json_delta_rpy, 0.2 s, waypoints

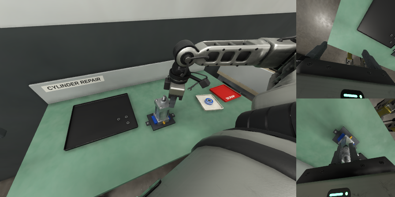R 299 -294 158, 0 0 -100, -69 73 0, 22. L 395 257 252, 0 0 -100, 0 -100 0, 110. Base. Head -33 45. Camera 108 -44 477, 59 -39 -71, -54 -84 0

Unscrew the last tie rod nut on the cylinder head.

{"right": {"position": {"x": -1.0, "y": 2.0, "z": 0.0}, "rotation": {"roll": 0.0, "pitch": 0.0, "yaw": -28.2}, "grip": 0.18}, "left": {"position": {"x": 0.1, "y": 0.0, "z": 0.3}}, "head": {"pan": 0.1, "tilt": 0.0}}
